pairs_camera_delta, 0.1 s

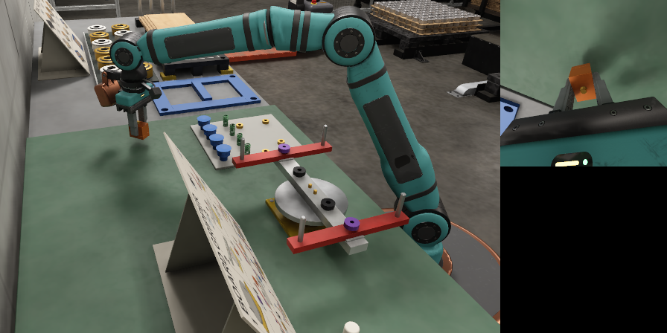R -319 -110 1239, -4 84 54, -39 48 -78, 32. Base. Camera 632, 4 -84 -54

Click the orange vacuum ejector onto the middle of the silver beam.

position x=+4 y=-54 z=-35 grip=-10 | base forward=+0 left=+0 turn_left=+0.0
